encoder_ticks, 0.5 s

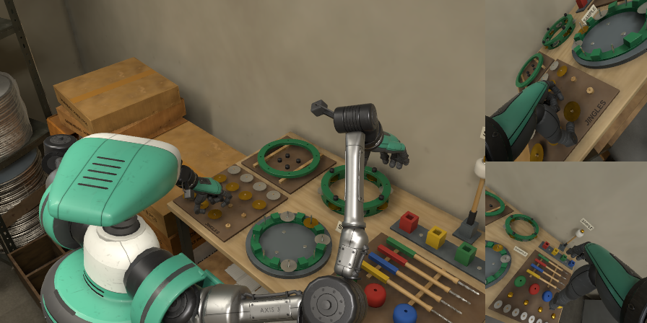R joints 132 59 -75 89 -94 98 -150, 535 -307 417, 0 0 -100, 100 0 0, 96, tips 15 -12 123, 21 106 124, 4 106 125, -13 107 122, -28 104 102. L joints 85 78 -87 132 53 -54 44, 462 202 36, 1 1 -100, -94 35 0, 33, tips 16 -14 108, 15 -79 109, 6 -44 74, -10 -40 66, -21 -39 59. Torso joints 173. Base. Camera -223 -769 1107, 52 61 -60, 73 -68 -6
3547,2717,1197,3062,977,3167,336,96,15,-12,123,21,106,124,4,106,125,-13,107,122,-28,104,102,3021,2932,1062,3553,2646,1434,2550,33,16,-14,108,15,-79,109,6,-44,74,-10,-40,66,-21,-39,59,173,0,0,2048

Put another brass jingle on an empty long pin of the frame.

3547,2717,1197,3062,977,3167,336,96,15,-12,123,21,106,124,4,106,125,-13,107,122,-28,104,102,2991,2921,1048,3540,2600,1456,2570,33,16,-14,109,15,-80,109,6,-44,74,-10,-41,65,-22,-39,59,173,0,0,2048
